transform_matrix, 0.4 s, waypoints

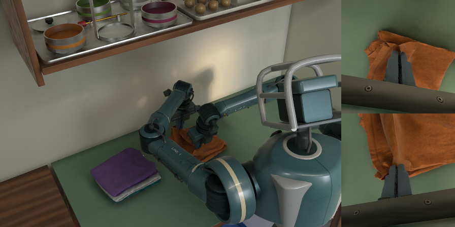R 462 100 82, 33 5 -94, 13 -99 0, 2. L 604 117 81, 18 2 -98, 12 -99 0, 3. Base. Camera -557 597 1075, 75 -29 -59, -38 -92 -4
right matrix: 0.935 0.131 0.330 0.462 0.123 -0.991 0.045 0.100 0.333 -0.001 -0.943 0.082; gripper: 0.002
left matrix: 0.977 0.121 0.176 0.604 0.119 -0.993 0.020 0.117 0.177 0.001 -0.984 0.081; gripper: 0.003
base: 0.000 0.000 0.000

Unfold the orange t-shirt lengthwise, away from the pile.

right matrix: 0.935 0.132 0.329 0.465 0.124 -0.991 0.044 0.065 0.332 0.000 -0.943 0.100; gripper: 0.004
left matrix: 0.977 0.121 0.176 0.607 0.119 -0.993 0.021 0.081 0.177 0.000 -0.984 0.100; gripper: 0.005
